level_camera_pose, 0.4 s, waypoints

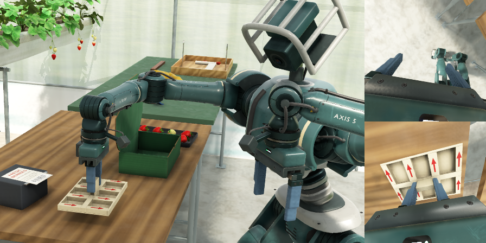R -203 552 1253, 0 100 0, -15 0 -99, 39. L 206 426 931, 0 100 0, -35 0 94, 110. Base. Camera 643, 2 28 96, 100 -5 0
R449638563500600500485500401039 L551607483500600500465500594110 B500500500

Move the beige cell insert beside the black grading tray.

R458626571500600500427500432037
